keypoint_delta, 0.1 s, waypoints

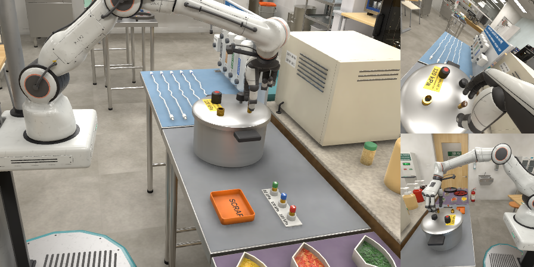R 199 514 1248, 0 100 0, 6 0 100, 54, tips 21 29 176, 34 104 178, 9 104 178, -14 57 94, -31 56 84. Base. Camera 735, 2 46 89, 100 -5 0

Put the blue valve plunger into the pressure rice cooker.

R502460493498501496501501504t500499500i500500500m500500500r500500500l500500500 B500500500
